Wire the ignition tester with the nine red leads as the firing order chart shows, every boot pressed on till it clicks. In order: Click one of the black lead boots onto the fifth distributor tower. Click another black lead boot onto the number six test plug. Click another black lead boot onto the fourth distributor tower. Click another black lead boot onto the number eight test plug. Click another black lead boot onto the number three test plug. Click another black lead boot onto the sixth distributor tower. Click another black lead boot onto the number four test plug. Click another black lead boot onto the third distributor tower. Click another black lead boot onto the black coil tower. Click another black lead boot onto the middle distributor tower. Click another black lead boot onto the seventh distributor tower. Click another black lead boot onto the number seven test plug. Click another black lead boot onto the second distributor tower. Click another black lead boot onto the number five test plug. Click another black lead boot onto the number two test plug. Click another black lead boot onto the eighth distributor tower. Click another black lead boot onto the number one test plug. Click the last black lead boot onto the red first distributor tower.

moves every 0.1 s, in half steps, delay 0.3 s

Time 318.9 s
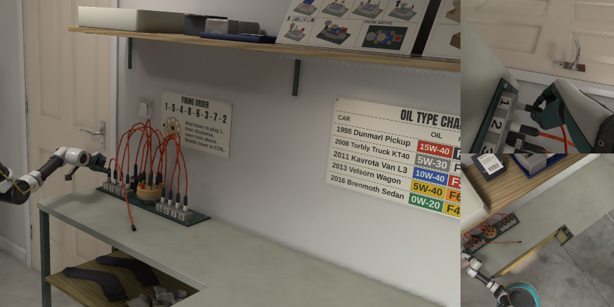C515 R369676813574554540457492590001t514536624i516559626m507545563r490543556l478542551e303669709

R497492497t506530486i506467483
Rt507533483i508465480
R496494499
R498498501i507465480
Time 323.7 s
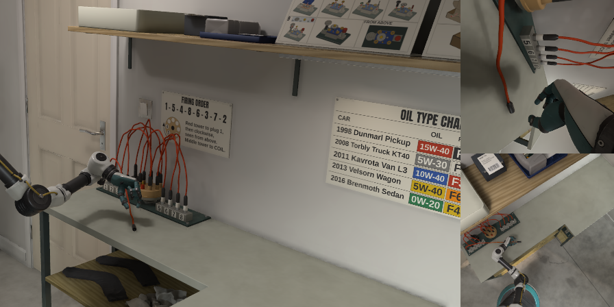C515 R416680712529565430592500539014t515526625i515568626m506543574r490540566l478539560e335664673

hold
hold
hold
R500508502500504500500
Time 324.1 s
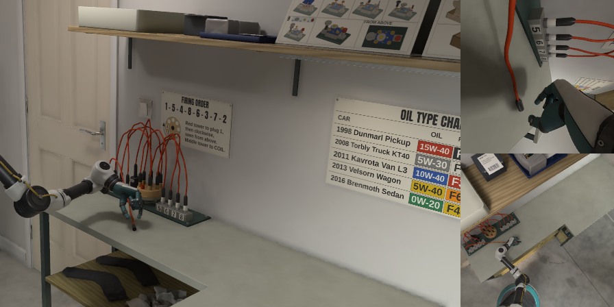C515 R417687709526565429594500534014t515526625i515568626m506543574r490540566l478539560e334664672

R503522503500508498500
R503530505500510498500
R501530504500510498500
R500528502502506500500
R498524500
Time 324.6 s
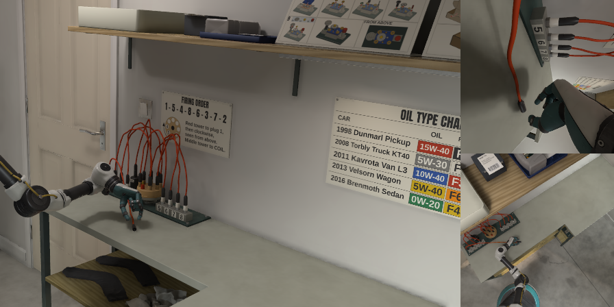C515 R418689709524565428595500532014t515526625i515568626m506543574r490540566l478539560e333665674

R498518500
R498510500
R498504500
hold
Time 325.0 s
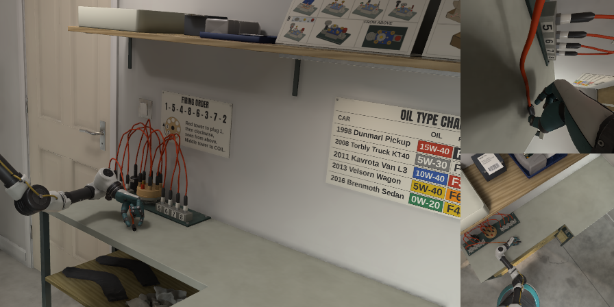C515 R418696710520566427596500527014t515526625i515568626m506543574r490540566l478539560e332665678

hold
R497498497500500500500t501506500i501494500
hold
Rt501506500i501493500
